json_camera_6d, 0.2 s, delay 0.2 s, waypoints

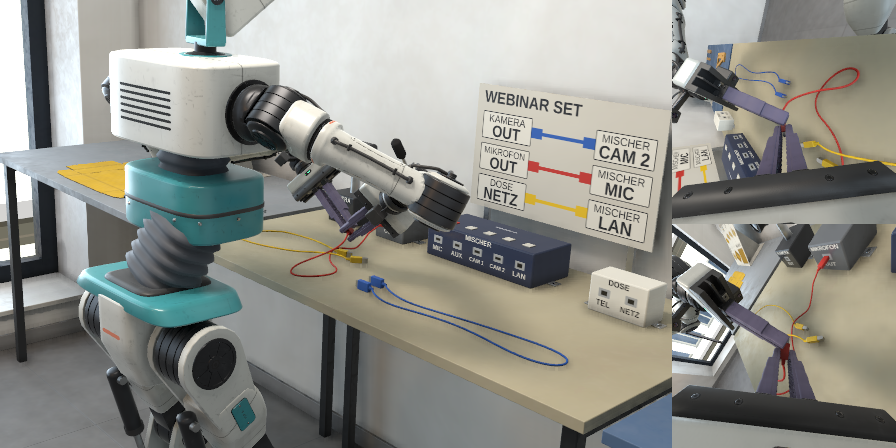R 31 17 1960, -51 39 77, 67 74 8, 15. L 28 3 1988, 53 78 -32, -72 62 32, 8. Base. Camera 641, 4 -96 -27
{"right": {"position": [0.031, 0.017, 1.960], "rotation": [0.536, -0.554, 0.637, 0.671, 0.737, 0.076], "gripper": 0.015}, "left": {"position": [0.028, 0.003, 1.988], "rotation": [-0.444, -0.058, -0.894, -0.720, 0.617, 0.318], "gripper": 0.008}, "base": [0.000, 0.000, 0.000]}

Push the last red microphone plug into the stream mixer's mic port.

{"right": {"position": [0.031, 0.016, 1.959], "rotation": [0.538, -0.554, 0.635, 0.672, 0.737, 0.074], "gripper": 0.000}, "left": {"position": [0.027, 0.000, 1.988], "rotation": [-0.440, -0.059, -0.896, -0.721, 0.618, 0.314], "gripper": 0.018}, "base": [-0.001, 0.000, 0.000]}
